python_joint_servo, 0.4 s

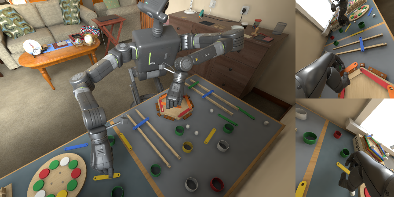R joints 96 56 -69 73 68 -65 23, 685 -420 41, -1 1 -100, 100 -10 -1, 13, tips 18 27 106, 17 66 108, 6 43 74, -10 40 66, -22 39 60. L joints 127 17 -102 107 77 -55 57, 496 -75 81, 0 1 -100, -75 67 0, 4, tips 19 -33 106, 18 -60 108, 7 -45 64, -10 -42 58, -22 -42 52. Torso joints 118. Base. Camera 940 -333 637, -68 20 -70, 31 95 -3
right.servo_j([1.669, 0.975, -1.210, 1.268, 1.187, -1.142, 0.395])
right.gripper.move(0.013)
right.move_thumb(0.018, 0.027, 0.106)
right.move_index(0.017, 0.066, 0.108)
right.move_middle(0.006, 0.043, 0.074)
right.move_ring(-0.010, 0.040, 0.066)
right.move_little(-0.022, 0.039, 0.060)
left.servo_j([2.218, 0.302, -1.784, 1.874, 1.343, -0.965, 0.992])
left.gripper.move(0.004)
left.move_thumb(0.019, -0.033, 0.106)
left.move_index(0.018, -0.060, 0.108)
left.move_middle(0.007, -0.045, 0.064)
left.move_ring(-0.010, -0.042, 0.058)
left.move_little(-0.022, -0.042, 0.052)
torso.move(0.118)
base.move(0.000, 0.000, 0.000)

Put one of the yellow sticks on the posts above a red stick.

right.servo_j([1.671, 0.938, -1.220, 1.137, 1.138, -1.114, 0.416])
right.gripper.move(0.012)
right.move_thumb(0.017, 0.027, 0.107)
right.move_middle(0.006, 0.044, 0.073)
right.move_ring(-0.010, 0.041, 0.065)
right.move_little(-0.021, 0.039, 0.060)
left.servo_j([2.220, 0.305, -1.797, 1.879, 1.336, -0.944, 1.003])
left.gripper.move(0.000)
left.move_thumb(0.018, -0.035, 0.105)
left.move_index(0.019, -0.056, 0.106)
left.move_ring(-0.010, -0.042, 0.057)
left.move_little(-0.021, -0.041, 0.053)
